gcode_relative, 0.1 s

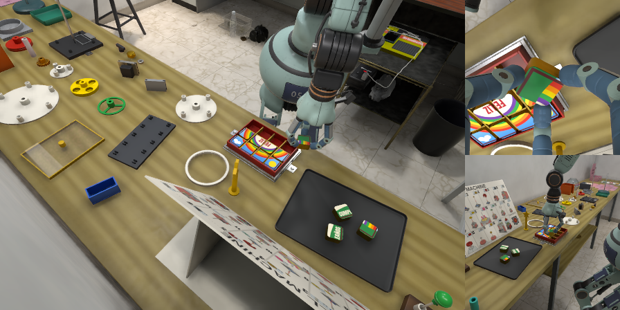R 349 -40 88, 0 0 -100, 100 -6 0, 35, tips 0 -26 146, 22 13 146, -22 13 146. Base. Camera 850 -203 609, -63 -3 -78, -10 99 4

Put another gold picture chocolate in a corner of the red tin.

G91 G1 X-6.2 Y-7.8 Z-5.3 A-0.1 B-0.2 C-8.0 S20.5
